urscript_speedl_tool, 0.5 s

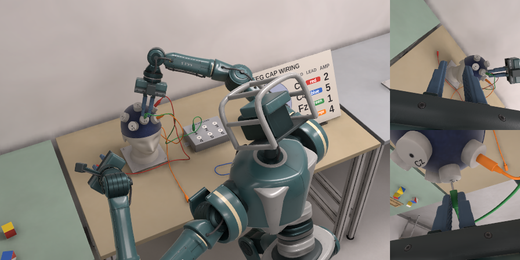R -215 1064 1325, -23 88 -42, 97 26 1, 11. L -318 983 992, -39 42 82, 58 -58 57, 27. Base. Camera 2116, -2 66 75, 100 3 0

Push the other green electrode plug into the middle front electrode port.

speedl(in_tool([0.018, 0.000, 0.012, 0.00, 0.00, 0.00]), a=5) # right
rq_move(255) # right
speedl(in_tool([0.000, 0.000, 0.000, 0.00, 0.00, 0.00]), a=5) # left
rq_move(192) # left
set_base([0.000, 0.000, 0.000])
